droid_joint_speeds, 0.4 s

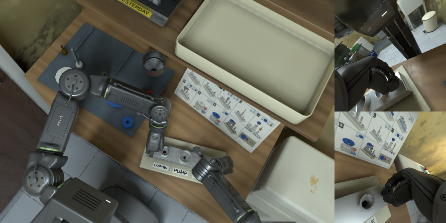R joints 119 45 -127 123 63 -78 114, 494 -209 93, 0 1 -100, 84 -55 -1, 18, tips 12 24 104, 21 54 105, 5 56 105, -9 35 47, -18 35 43. L joints 102 28 -108 99 137 -76 -94, 390 39 93, 0 -1 -100, 90 44 0, 18, tips 15 -24 104, 19 -54 105, 5 -54 105, -8 -36 47, -18 -35 43. Torso joints 724. Base. Camera 182 -125 1251, 29 17 -94, 60 -79 5

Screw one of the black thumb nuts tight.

[0.22, -0.17, -0.28, -0.01, 0.12, 0.19, 0.14, 0.75, -0.006, -0.051, 0.017, 0.006, 0.028, 0.008, 0.002, 0.032, 0.011, 0.000, 0.000, 0.000, 0.000, 0.000, 0.000, 0.17, -0.08, -0.22, -0.02, 0.17, 0.08, -0.17, 0.74, 0.002, 0.056, 0.018, 0.003, -0.030, 0.008, 0.000, -0.031, 0.013, 0.000, 0.000, 0.000, 0.000, 0.000, 0.000, 0.000, 0.000, 0.000, 0.000]
